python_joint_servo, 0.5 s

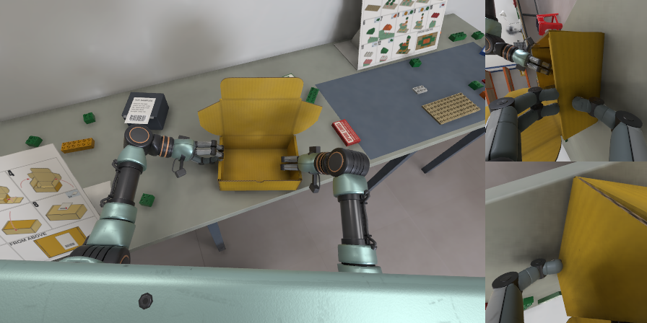R joints -3 -1 105 22 -72 -102, 505 -144 14, 48 37 -80, -25 93 28, 17, tips 0 -13 126, 12 24 129, -12 17 130. L joints 10 8 83 72 -87 -95, 485 81 62, 8 -90 -44, 12 44 -89, 16, tips 0 17 129, 12 -17 131, -12 -16 131. Torso joints 678. Base. Head 2 60. Camera 110 4 684, 50 2 -86, 3 -100 0
right.servo_j([-0.055, -0.023, 1.825, 0.379, -1.261, -1.774])
right.gripper.move(0.017)
right.move_thumb(0.000, -0.013, 0.126)
right.move_index(0.012, 0.024, 0.129)
right.move_middle(-0.012, 0.017, 0.130)
left.servo_j([0.168, 0.135, 1.443, 1.248, -1.522, -1.653])
left.gripper.move(0.016)
left.move_thumb(0.000, 0.017, 0.129)
left.move_index(0.012, -0.017, 0.131)
left.move_middle(-0.012, -0.016, 0.131)
torso.move(0.678)
base.move(0.000, 0.000, 0.000)
head.move(0.034, 1.047)

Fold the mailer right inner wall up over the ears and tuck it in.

right.servo_j([-0.038, 0.032, 1.825, 0.523, -1.321, -1.710])
right.gripper.move(0.018)
right.move_thumb(0.000, -0.013, 0.128)
right.move_index(0.012, 0.027, 0.130)
right.move_middle(-0.012, 0.016, 0.130)
left.servo_j([0.168, 0.129, 1.424, 1.236, -1.523, -1.673])
left.gripper.move(0.002)
left.move_thumb(0.000, 0.015, 0.130)
left.move_index(0.012, 0.007, 0.117)
left.move_middle(-0.012, -0.014, 0.130)
torso.move(0.676)
